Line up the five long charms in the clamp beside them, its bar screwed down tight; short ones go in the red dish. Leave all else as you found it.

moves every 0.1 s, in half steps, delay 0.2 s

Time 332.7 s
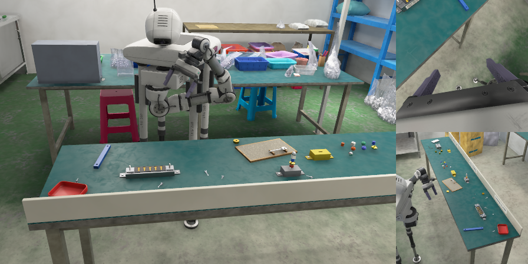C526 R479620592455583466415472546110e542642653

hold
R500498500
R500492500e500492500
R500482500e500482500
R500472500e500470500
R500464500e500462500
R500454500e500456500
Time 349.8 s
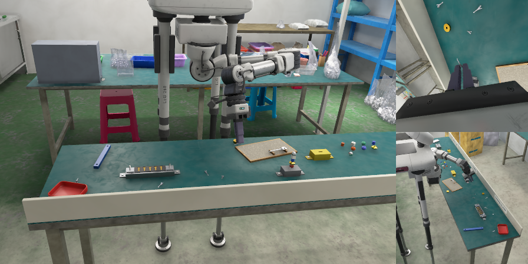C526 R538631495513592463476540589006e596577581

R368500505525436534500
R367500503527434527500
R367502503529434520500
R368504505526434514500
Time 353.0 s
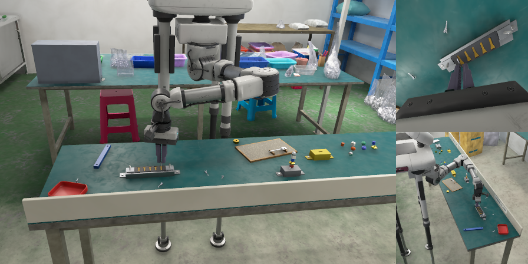C526 R473654496500600500401500513006e559582515

R500514500
R500508500500500500503
R500504500
hold
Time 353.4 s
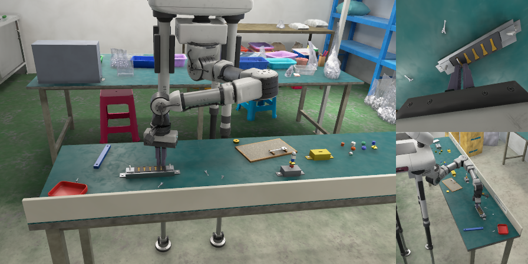C526 R472657496500600500401500512006e559583514

hold
hold
hold
hold
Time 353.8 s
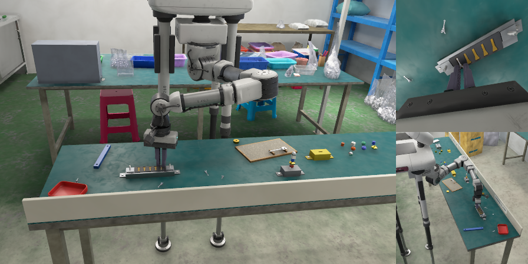C526 R472658496500600500401500512009e559584514

R500486500
R501468499500502500510
R507440493499516499500
R515422487496538498500
R528420475493568498500
R542434466489594496500e538480534
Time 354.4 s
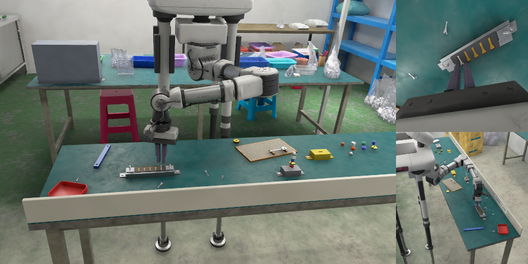C526 R473652496500600500401500516009e559580515

R548454460485608495500
R549474459482612492500
R549488459482612486500
R549496459481612482500
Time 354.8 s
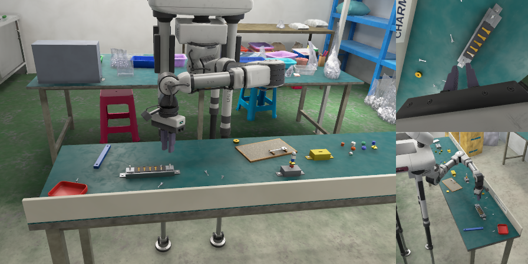C526 R480638489500600492426505567019e566575521

R548500458486612478500
R549500459490612477500
R549500459496610474500
R549500459497610473500
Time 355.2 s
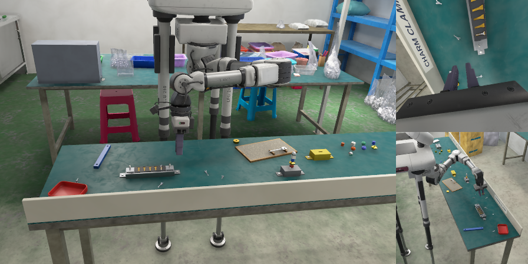C526 R490636481499598481495519598019e573575528

R548502458502612472500
R548506458503610473500
R548514460502604475500
R542522466501594477500e509514508
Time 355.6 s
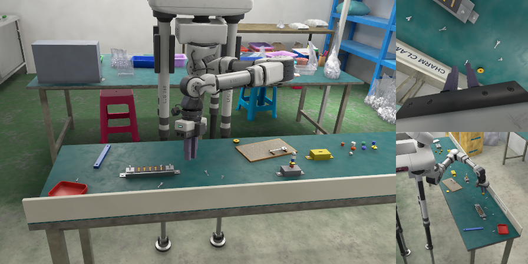C526 R500637473501598479567515573019e576574531

R530526476500568484500
R515524487499540490500
R507516493499516496500
hold
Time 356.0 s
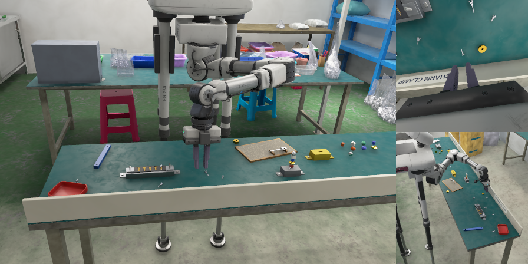C526 R508640466502598480598502519019e577576533

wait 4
R499500501
hold
hold
hold
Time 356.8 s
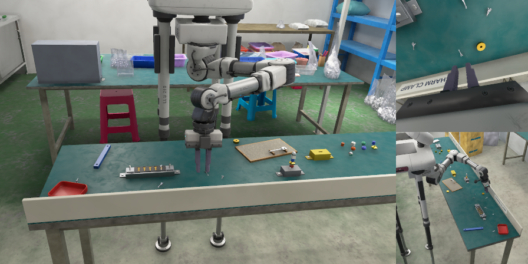C526 R509642466502598479599500512019e577577533

R500508497
R502520493
R502542487500502500500
R504558483
R502568485500502500500
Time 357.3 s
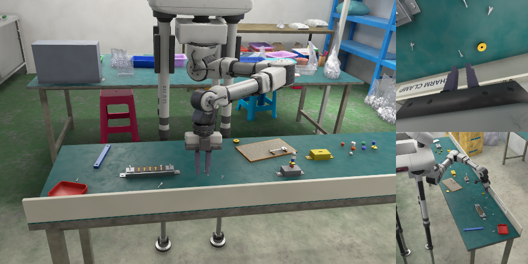C526 R509645465502598479599500512019e577578532

R504566486
R502552490
R502532493
R500514494
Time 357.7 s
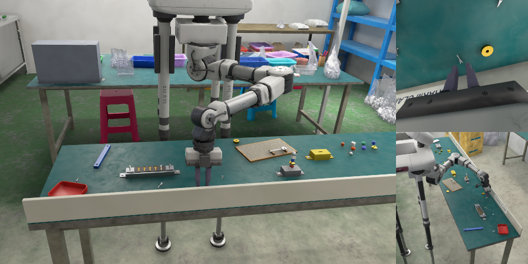C526 R509658462502598480599500510019e576584530

R499506499
hold
hold
hold
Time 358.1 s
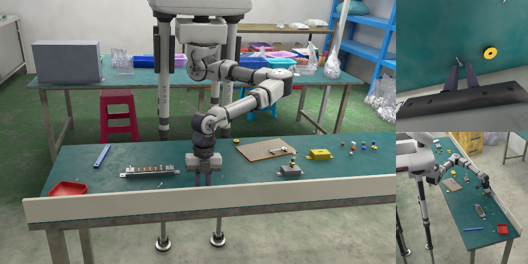C526 R509661461502598479599500510019e576587529

R501502499500502500500
R501506499500504500500
R501510499
R500510500
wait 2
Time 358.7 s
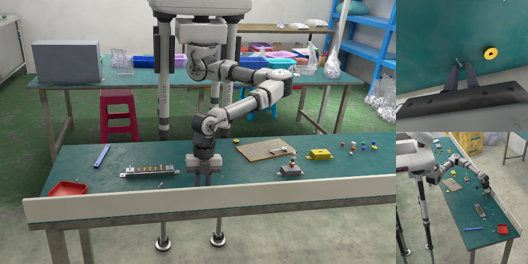C526 R509662461502598479600500509019e576587529

hold
R500500500500500500489
hold
hold
hold
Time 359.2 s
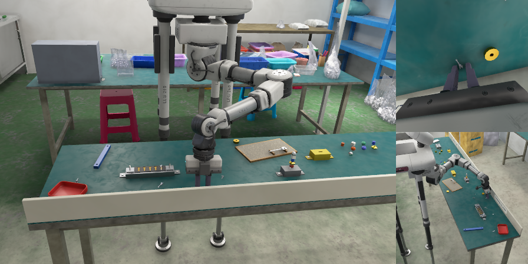C526 R509663461502598479600500509018e576588529

R500500500500500500497
hold
hold
hold
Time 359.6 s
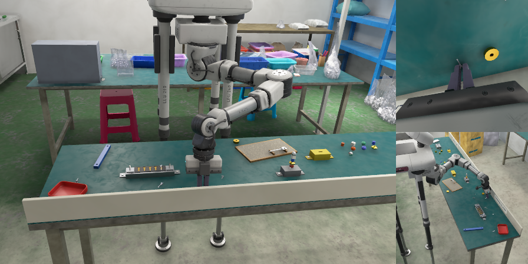C526 R509663461502598479600500509006e576588529

R500486500
R497470503500496500500
R487448512502472506500
R470438524503442513500e497486497
R455440534503414519500
R449454542501398523500
